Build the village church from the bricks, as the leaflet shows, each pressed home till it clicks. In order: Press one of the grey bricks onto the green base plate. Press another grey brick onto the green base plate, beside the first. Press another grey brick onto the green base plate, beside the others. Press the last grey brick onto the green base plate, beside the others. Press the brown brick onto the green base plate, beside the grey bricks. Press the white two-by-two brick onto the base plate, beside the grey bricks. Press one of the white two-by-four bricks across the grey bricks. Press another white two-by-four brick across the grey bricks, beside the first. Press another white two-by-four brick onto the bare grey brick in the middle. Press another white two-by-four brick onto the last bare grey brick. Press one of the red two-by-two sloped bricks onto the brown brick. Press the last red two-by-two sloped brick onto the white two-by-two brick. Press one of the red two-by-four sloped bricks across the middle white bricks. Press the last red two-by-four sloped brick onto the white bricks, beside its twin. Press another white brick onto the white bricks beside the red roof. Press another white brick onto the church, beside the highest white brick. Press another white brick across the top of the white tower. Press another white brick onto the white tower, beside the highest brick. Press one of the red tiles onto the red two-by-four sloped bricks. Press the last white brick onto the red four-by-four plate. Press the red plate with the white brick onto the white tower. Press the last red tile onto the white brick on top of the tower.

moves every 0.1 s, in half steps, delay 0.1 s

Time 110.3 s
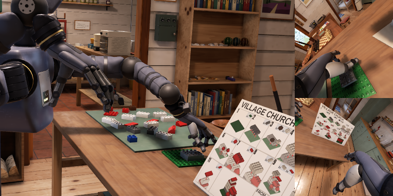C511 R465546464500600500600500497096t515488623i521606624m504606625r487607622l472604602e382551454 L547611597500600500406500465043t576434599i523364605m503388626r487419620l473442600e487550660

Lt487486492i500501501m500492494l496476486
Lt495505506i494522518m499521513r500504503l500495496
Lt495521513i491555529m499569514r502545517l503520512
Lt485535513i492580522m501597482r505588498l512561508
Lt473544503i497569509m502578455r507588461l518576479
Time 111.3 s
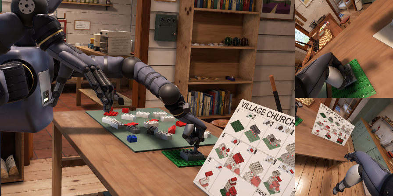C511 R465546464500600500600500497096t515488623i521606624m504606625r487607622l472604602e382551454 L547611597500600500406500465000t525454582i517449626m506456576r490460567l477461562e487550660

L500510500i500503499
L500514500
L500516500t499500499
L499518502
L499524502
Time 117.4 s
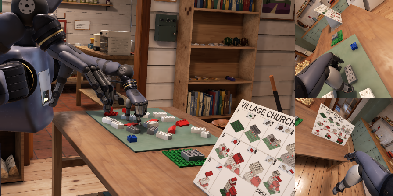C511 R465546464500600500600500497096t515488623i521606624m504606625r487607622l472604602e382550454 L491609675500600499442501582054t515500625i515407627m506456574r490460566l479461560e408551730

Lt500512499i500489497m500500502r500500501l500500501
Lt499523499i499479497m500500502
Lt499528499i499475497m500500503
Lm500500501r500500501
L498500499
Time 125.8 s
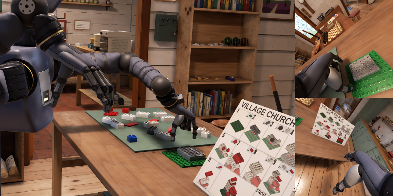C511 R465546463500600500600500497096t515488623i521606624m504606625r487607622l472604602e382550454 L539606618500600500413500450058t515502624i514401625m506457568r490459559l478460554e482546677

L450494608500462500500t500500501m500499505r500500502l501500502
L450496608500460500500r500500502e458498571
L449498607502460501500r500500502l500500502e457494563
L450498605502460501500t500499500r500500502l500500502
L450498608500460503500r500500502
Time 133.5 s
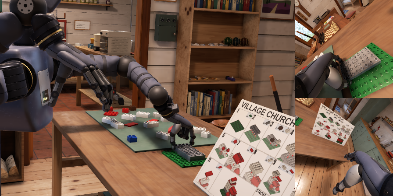C511 R464546464500600500600500497096t515488623i521606624m504606625r487607622l472604602e382550454 L538616619500600500409500459036t516486624i516414625m506455563r490458556l478458551e481551680

L500534503
L500530503
L500516503502500504500
L499502502503500500500
L499500502
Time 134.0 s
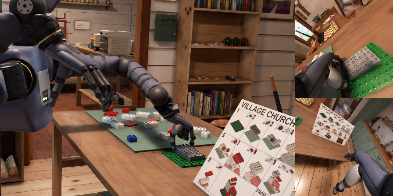C511 R464546463500600500600500497096t515488623i521606624m504606625r487607622l472604602e382550454 L538617619499600499409499459036t516486624i516414625m506455563r490458556l478458551e481552680

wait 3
Lt502466491i502537492r500499500
L500500500t500488499i500513500
L500498500t500501500i500499500r500501500
L500494500t500502500i501497500r500501500
L500478503t501502500i501497500
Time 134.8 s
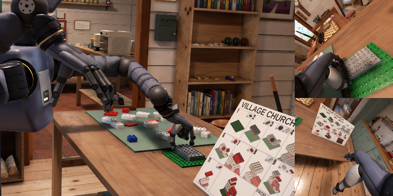C511 R465546464500600500600500497096t515488623i521606624m504606625r487607622l472604602e382550454 L538617619499600500409499459038t516487625i516413625m506455563r490458556l478458551e481551680

L497460510t500503500i500496500
L488448536t500514499i500490500m500501505r500502502l500502504e481470538
L479450564t499511499i499494500m500502507r500501506l500501503e467466560
L471466594t499507500i499499500m500502508r500501505l501502506e449480584
L465488612500502500500i499504500m500500506r500500504l501500503e434490593
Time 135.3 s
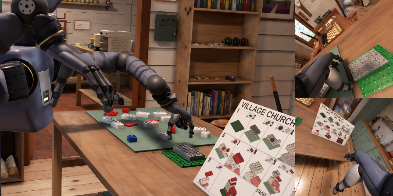C511 R465546463500600500600500497096t515488623i521606624m504606625r487607622l472604602e382550454 L535606628500600500409500459054t516500624i516404625m506457568r490460560l478460554e474545693

L463496618m500499504r500500502l500500503
L463498618t500499500r500500502l500500502
L463498618r500500502
L462500619m500500501r500500502
L460500618500502500500r500500502l500500501e395504566
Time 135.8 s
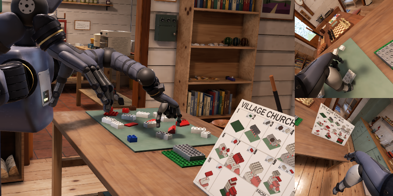C511 R465546464500600500600500497096t515488623i521606624m504606625r487607622l472604602e382550454 L526605657500600500408500460052t515499624i515407625m506456573r490460564l478460558e456546713

L462500617e396504554
L463498618e396508544
L463498618r500500501l501501501
L463498618502502501500
L463498618
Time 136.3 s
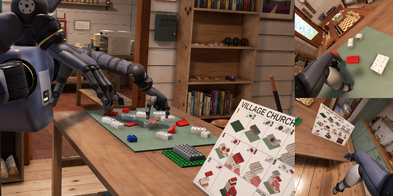C511 R465546464500600500600500497096t515488623i521606624m504606625r487607622l472604602e382550454 L516604689500600500408500461052t515499624i515407625m506456574r490460566l478460559e427548727

L463498618
L463498618
L463498618
L463498618
L463498618500502500500e451512495
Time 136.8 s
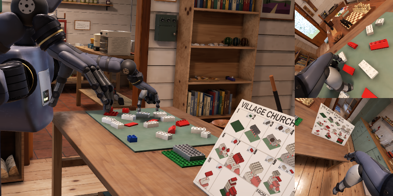C511 R465546464500600500600500497096t515488623i521606624m504606625r487607622l472604602e382550454 L506604721500600500408500462052t515499624i515407625m506456574r490460566l479461560e405551730

L462500617e462514497
L463500618
L462500619
L463500618
L463500615500502500500
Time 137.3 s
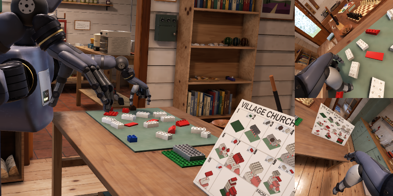C511 R465546464500600500600500497096t515488623i521606624m504606625r487607622l472604602e382550454 L496604753500600500407500462052t515499624i515407625m506456574r490460566l479461560e395553729

L466502607
L470506595
L478516571503500500500
L485524546
L493524522
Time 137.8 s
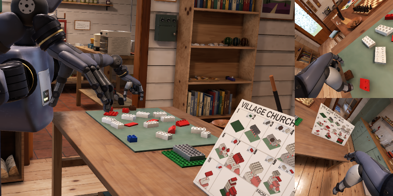C511 R465546464500600500600500497096t515488623i521606624m504606625r487607622l472604602e382550454 L487606781500600499407500463052t515499624i515407625m506456574r490460566l479461560e399552729

L498518506
hold
L500502497
hold
hold
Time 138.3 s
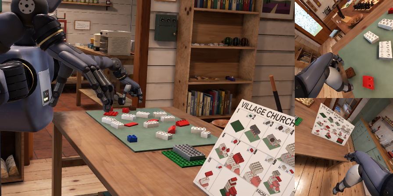C511 R465546464500600500600500497096t515488623i521606624m504606625r487607622l472604602e382550454 L487609782500600500407500463052t515499624i515407625m506456574r490460566l479461560e400552729

L500502500t500495500i500505500
L501506498i500506500
L503508500t500495500i500506500
L503508500t500495500i500506500
L501508498t500495500i500506500
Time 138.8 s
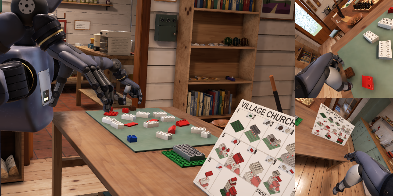C511 R465546464500600500600500497096t515488623i521606624m504606625r487607622l472604602e382550454 L487610782500600500407500463044t515494624i515413625m506456574r490460566l479461560e400552729

L501508498t500495500i500506500
L501508498t500496500i500505500
L501508498t500496500i500505500
L500516500i500505500
L500522500t500496500i500505500
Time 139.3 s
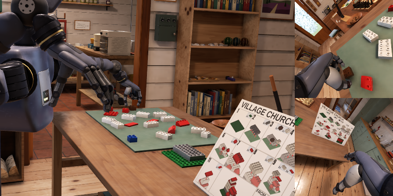C511 R465546464500600500600500497096t515488623i521606624m504606625r487607622l472604602e382550454 L487613782500600500407500463033t515487624i515422625m506456574r490460566l479461560e400552729

L500518500t500496500i500504500
L500510500t500496500i500504500
Lt500496500i500504500
Lt500496500i500504500
Lt500496500i500504500
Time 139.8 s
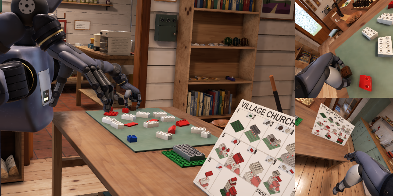C511 R465546464500600500600500497096t515488623i521606624m504606625r487607622l472604602e382550454 L487616782500600500407500463025t515482624i516428625m506456574r490460566l479461560e401552730

Lt500496500i500504500
Lt500496500i500504500
Lt499496500i499504500
Lt500496500i500504500
Li500503499
Lt502480495i503519494m500500498r500499498l500500498
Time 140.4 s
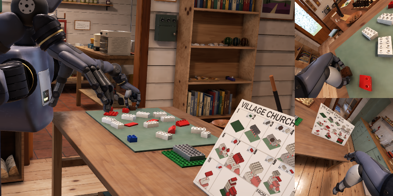C511 R465546464500600500600500497096t515488623i521606624m504606625r487607622l472604602e382550454 L487616782500600500407500463017t515477625i515433626m506456574r490460566l479461560e401552730

Lt504465486i506533484m500500497r500500497
L502484497500502500500t505457481i508540479m500500497l501500497e497510498
L503460492t505459481m500500497r500500497e490508500
L510448467500508500500t504458480i508540478m500500497r500500497l501499497
L514452435500516500500m500500497r500500497
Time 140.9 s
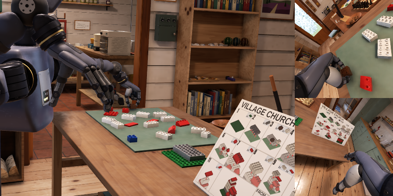C511 R465546464500600500600500497096t515488623i521606624m504606625r487607622l472604602e382550454 L488612781500600500407500464014t516474624i515435625m507456571r490460563l479461557e400553729

L524466405500522500500t504459481m500500497r500500497l500500498
L529484386499526502500t505460481i508542477m500500497r500500497l500500498
L532496379499528502500
L533500374500530500500m500500497r500499498l500499498e498504499
L533500374498530499500e509502502
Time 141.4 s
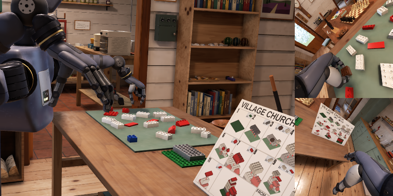C511 R465546464500600500600500497096t515488623i521606624m504606625r487607622l472604602e382550454 L495605753500600501401500486013t515473624i515434625m507456566r490460559l479460553e395553729

L532500376497528500500e516498502
L532500376497528500500m500499498r500499499l500499499e526496502
L534498375500530500500e532492504
L533498377500530500500e543490503
L532500376497530500500r499499499l500499499
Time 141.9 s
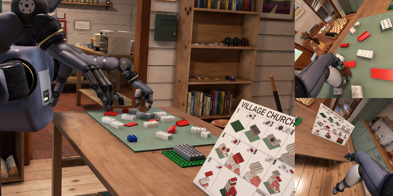C511 R465546464500600500600500497096t515488623i521606624m504606625r487607622l472604602e382550454 L503605722500600501401500511014t515473624i515434625m507455563r490459557l478459552e400552729

L533498377498530499500
L533500377500528500500
L532498376500528500500
L532498376498528499500
L532498376498530499500
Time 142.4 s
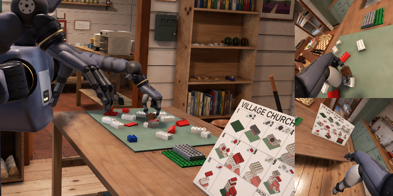C511 R465546464500600500600500497096t515488623i521606624m504606625r487607622l472604602e382550454 L512605689500600501407499537014t515473624i515434625m507455563r490458556l478458551e417549729

L532498376500530500500e592482475
L533498377500528500500e595478467
L533498377498528499500e596482460
L533500377497528500500e594488453
L532500376499530502500
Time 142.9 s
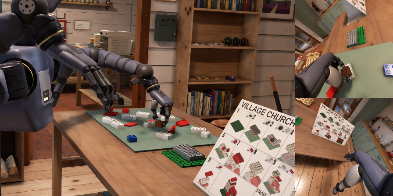C511 R465546464500600500600500497096t515488623i521606624m504606625r487607622l472604602e382550454 L520604655500600501421500561014t515473624i515434625m507455563r490458556l478458551e441545721

L530500377500530500500
L530498377500528497500
L532498376498528499500e582496422
L532500376498528499500
L531502383500528500500
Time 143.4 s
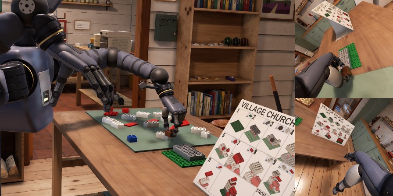C511 R465546464500600500600500497096t515488623i521606624m504606625r487607622l472604602e382550454 L529604622500600500440500580014t515473624i515434625m507455563r490458556l478458551e466544703

L528506393500526500500
L523512417498520499500
L514522445498512499500
L506524472500506497500e513510472
L503518490
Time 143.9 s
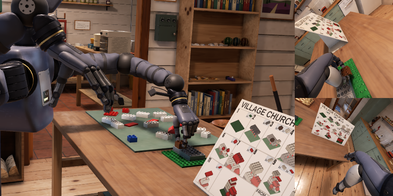C511 R465546463500600500600500497096t515488623i521606624m504606625r487607622l472604602e382550454 L536608596499600500458499591014t515473624i515434625m507455563r490458556l478458551e481549681

L500510500
hold
hold
hold
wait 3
L502510501
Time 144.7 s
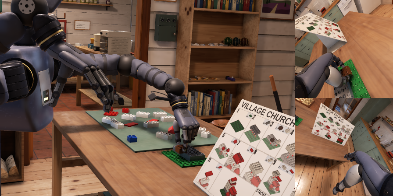C511 R465546464500600500600500497096t515488623i521606624m504606625r487607622l472604602e382550454 L536610595500600500459500591014t515473624i515434625m507455563r490458556l478458551e481549681

L500520503499498502500
L500522503
L505518504500498500500
L504514501
L502512501
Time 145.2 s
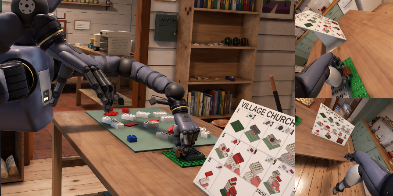C511 R465546464500600500600500497096t515488623i521606624m504606625r487607622l472604602e382550454 L537614596500600500458500591014t515473624i515434625m507455563r490458556l478458551e481551681

L500508500
L500506500
L500504500
hold
hold
hold
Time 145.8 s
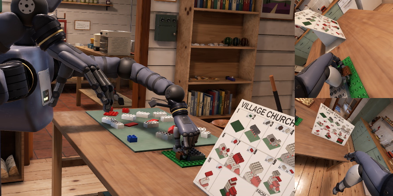C511 R465546464500600500600500497096t515488623i521606624m504606625r487607622l472604602e382550454 L537616596500600500457500591014t515473624i515434625m507455563r490457556l478458551e481553680

Lt506460481i508542478r500499499
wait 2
L500508500
L500516500
L500520500
L500524500
hold
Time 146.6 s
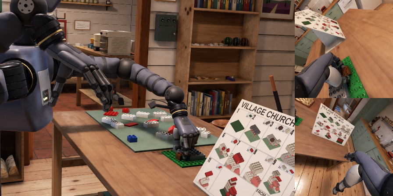C511 R464546464500600500600500497096t515488623i521606624m504606625r487607622l472604602e382550454 L537617596501600499457501590014t515473624i515434625m507455563r490457556l478458551e481554680

hold
L500510500
L500502500
L500500500
hold
hold
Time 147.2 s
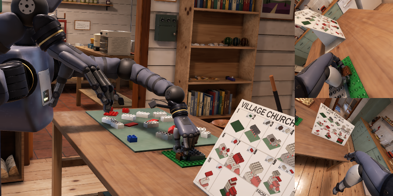C511 R465546464500600500600500497096t515488623i521606624m504606625r487607622l472604602e382550454 L537617596500600500458500591014t515473624i515434625m507455563r490457556l478458551e481553680

Lt505469488i506533486
L500500500t502489497i502512497
L500498500t500501500i500499500
L500494503t500502500i500498500
L502476504t500502500i500497500e499478504
L504456511500498500500t500503500i500496500
L515446536500492500500t500512500i500488500m500501505r500501504l500502503
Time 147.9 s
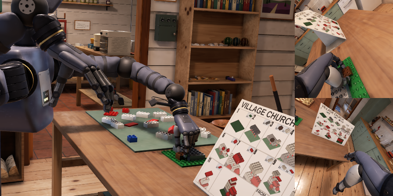C511 R465546464500600500600500497096t515488623i521606624m504606625r487607622l472604602e382550454 L537614596500600500457500590018t515476624i515431625m507455563r490457556l478458551e481552681

L529448567500486500500t500514500i500486500m500501506l500501503
L543466595500482500500t500511500i500490500m500500506r500502507l501502506
L551488612500480500500t500505500m500500506r500501504l501501503e475496543
Re494496501 L553498618500478500500m500500505l501502504
L554496617500478500500m500501504r500500502l501501503
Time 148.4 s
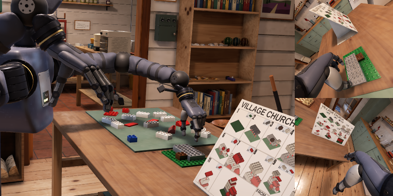C511 R465546464500600500600500497096t515488623i521606624m504606625r487607622l472604602e383551454 L547605618500600500444500583038t515490624i515417625m507456571r490459562l478460556e476548690

L552496617500478500500r500500502
L553498618502476501500r500500502l500500502
L553496618502476501500r500500502
L553498616501478498500m499500501
L549502608501480498500e506504495
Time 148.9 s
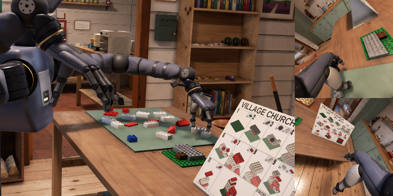C511 R465546464500600500600500497096t515488623i521606624m504606625r487607622l472604602e382550454 L561604650499600500428500569038t515490624i515417625m507457574r490459565l479461559e472549696

L545506597500482500500e509504484
L533514573500486500500
L519526547501490498500
L510524523
L505516506
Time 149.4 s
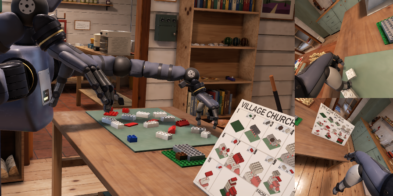C511 R465546464500600500600500497096t515488623i521606624m504606625r487607622l472604602e381550455 L570608671500600500419500559038t515490624i515417625m506457574r490459566l478461560e474553693

L501508498
hold
hold
hold
L497514498500498500500t500495500i500505500
L495528496500496500500
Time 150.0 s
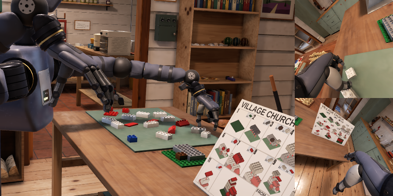C511 R465546464500600500600500497096t515488623i521606624m504606625r487607622l472604602e381550455 L570609670500600500419500559038t515490624i515417625m506457574r490459566l478461560e474554693

L494532498t500495500i500505500
L498526499t500496500i500505500
L500518500t500496500i500505500
L501510498i500505500
Lt500496500i500505500
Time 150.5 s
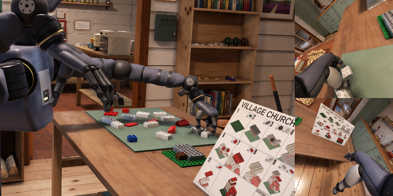C511 R465546464500600500600500497096t515488623i521606624m504606625r487607622l472604602e381550454 L570616670500600500418500558028t515484624i515424625m506457574r490459566l478461560e474557693

Lt500496500i500505500
L499500502t500496500i500505500
Lt500496500i500505500
Lt500496500i500505500
Lt500496500i500505500
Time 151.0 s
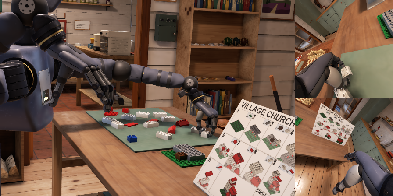C511 R465546464500600500600500497096t515488623i521606624m504606625r487607622l472604602e381550454 L570616670500600500418500558019t515478624i516432626m506457574r490459566l478461560e474557693

Lt500496500i500503500
L500498500t501486497i502514496m500500499r500500499l500500499
L500480497t503471490i505530488m501500497r500500497l501500498
L498456489500496500500t505458480i508541477l501499497
L490446460500484500500t505459481m500500497r500500497e494456518
Re503504500 L484450428500474500500t504458480i509542477m500500497r500500497l501499497e489442514
